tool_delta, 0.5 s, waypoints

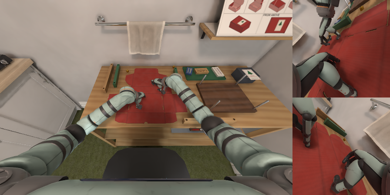R 71 557 484, -11 99 13, -65 -17 74, 27, tips 13 12 90, 13 66 91, 5 37 63. L -35 572 368, 0 100 -1, -52 -1 -85, 61, tips 14 10 102, 13 -90 103, 5 -37 63. Base. Head 0 50. Camera 583, 0 82 58, 100 0 0

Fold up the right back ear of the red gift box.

R438444467503501498501t500500500i500500500m500499500 L501499504501500500496t500496501i501497498m500500500 B500500500
